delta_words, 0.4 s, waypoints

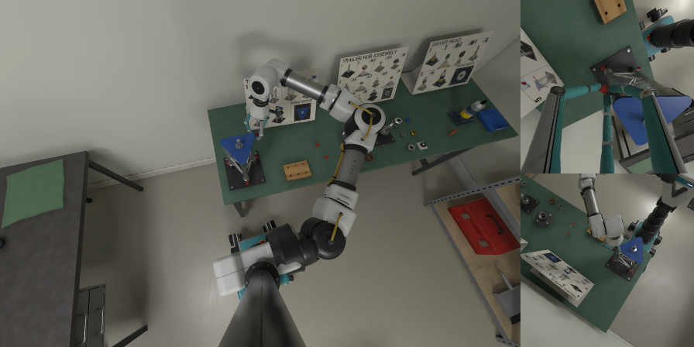R -20 797 498, -10 99 -9, -69 -13 -71, 13, tips 0 -20 200, 8 5 200, -9 5 201. Base. Camera 1866, 0 93 36, 100 0 0

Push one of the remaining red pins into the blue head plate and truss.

R left 4 near 3 tipaway 0 close 13t500504499i493496497m508496498 B500500500
